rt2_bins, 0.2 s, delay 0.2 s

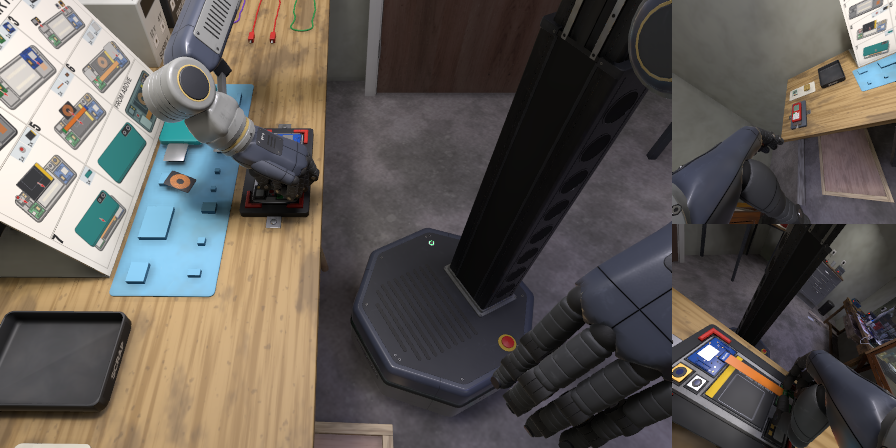R 396 -73 866, 0 0 -100, -89 45 0, 1, tips 18 36 106, 18 60 108, 7 44 67, -10 41 60, -21 40 54. L 334 359 1116, 0 0 -100, -100 0 0, 96, tips 15 12 123, 21 -106 124, 4 -106 125, -13 -107 122, -28 -104 102. Base. Camera 536 389 1420, -26 -53 -81, -89 45 -1

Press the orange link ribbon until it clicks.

0 128 128 129 128 128 128 255 128 128 128 128 128 128 128 128 128 128 128 128 128 128 128 128 128 128 128 128 128 0 128 128 128 128 128 128 128 128 128 128 128 128 128 128 128 128 128 128
